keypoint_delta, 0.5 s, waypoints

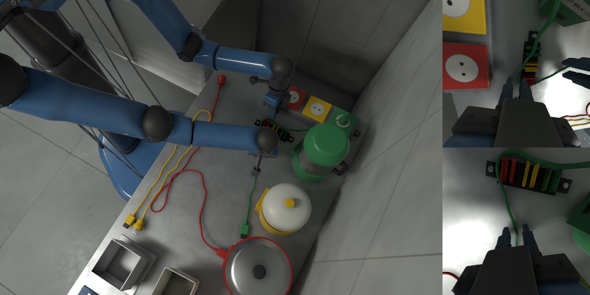R 101 1153 383, 2 99 15, 99 1 -14, 28. L 149 1120 526, -2 98 -20, -58 -17 -79, 17. Base. Camera 1174, -3 94 33, 100 4 0

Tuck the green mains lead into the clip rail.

R499509498504499504495499505 L500500500 B500500500
